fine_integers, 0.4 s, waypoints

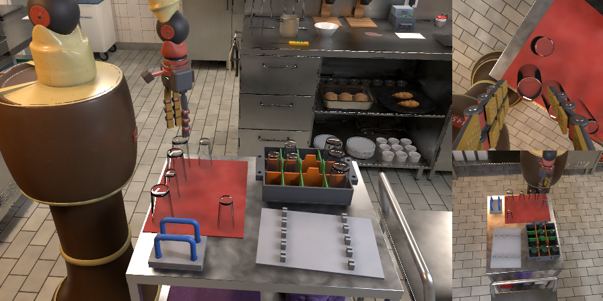R 350 -81 148, 0 0 -100, 53 -85 0, 57. Base. Camera 461 -1072 699, 2 84 -54, 100 -2 0
34994,-8072,14752,-30211,-8606,-17,5718,0,0,0

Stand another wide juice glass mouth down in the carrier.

35120,-8469,11173,-30206,-8611,-8,5719,2,-1,0
